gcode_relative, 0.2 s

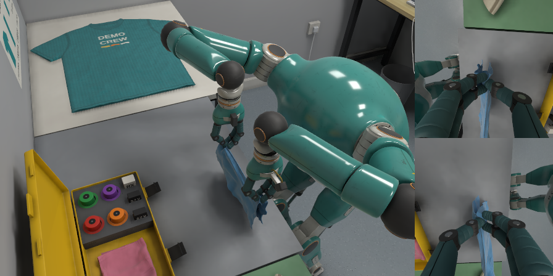R 368 -59 926, 0 1 -100, -99 14 0, 0, tips 0 -7 145, 12 4 146, -12 3 146. L 393 146 924, 0 1 -100, 99 -13 0, 0, tips 0 10 145, 12 -2 146, -12 0 146. Base. Camera 789 584 1689, -35 -63 -70, -88 48 0

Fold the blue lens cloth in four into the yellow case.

T1 G91 G1 X-7.0 Y0.8 Z1.4 A0.0 B0.0 C-0.2 S0.0
T2 G91 G1 X-6.4 Y1.0 Z1.9 A0.0 B-0.1 C-0.2 S0.0
